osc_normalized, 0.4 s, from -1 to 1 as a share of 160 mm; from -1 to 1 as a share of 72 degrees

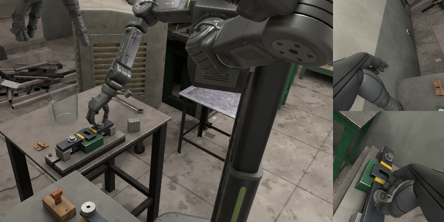R 452 -42 887, 0 1 -100, 69 73 0, 26, tips 13 20 104, 20 58 105, 5 59 105, -8 34 56, -18 33 50. L 333 424 1380, 0 0 -100, -100 0 0, 81, tips 13 10 103, 18 -89 104, 3 -90 105, -11 -90 102, -24 -88 86. Base. Camera 83 873 1548, 10 -85 -52, -98 -17 8

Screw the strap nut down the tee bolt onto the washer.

[0.000, 0.000, -0.003, 0.000, 0.000, 0.000, 0.39, 0.000, 0.013, 0.000, 0.000, -0.013, 0.000, -0.002, -0.015, -0.002, 0.000, 0.000, 0.000, 0.000, 0.000, 0.000, 0.000, 0.000, 0.000, 0.000, 0.000, 0.000, -1.00, 0.000, 0.000, 0.000, 0.000, 0.000, 0.000, 0.000, 0.000, 0.000, 0.000, 0.000, 0.000, 0.000, 0.000, 0.000, 0.000, 0.000, 0.000]
